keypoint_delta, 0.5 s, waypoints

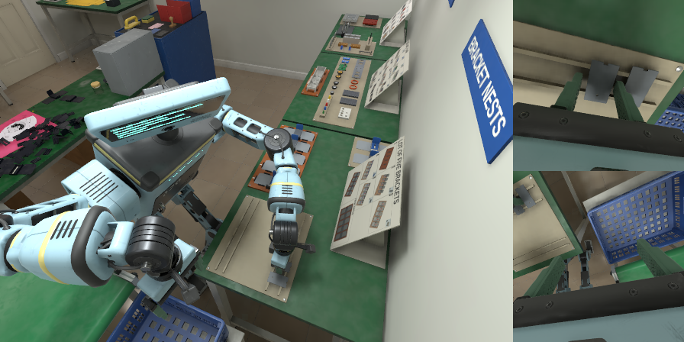R -187 612 216, 0 100 -1, -53 0 -85, 110. L 63 907 402, -1 100 0, -38 0 -93, 48. Base. Camera 923, -2 73 68, 100 3 0

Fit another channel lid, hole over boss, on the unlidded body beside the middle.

R500500500 L501500499505500514493500486 B500500500
